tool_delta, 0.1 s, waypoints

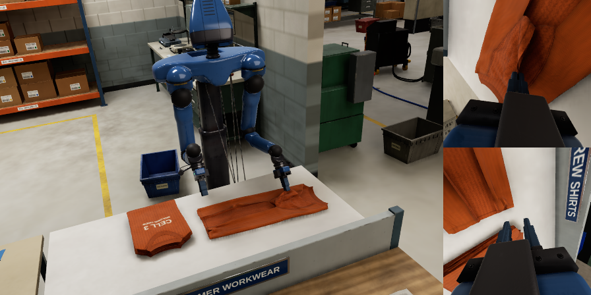R -168 1018 1539, 19 82 -54, 22 -57 -79, 29. L 274 1164 1748, 20 81 -55, -53 56 63, 2. Base. Camera 2022, -4 45 89, 100 8 0

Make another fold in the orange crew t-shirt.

R500500500501500500500 L506516495502500492499 B501500500
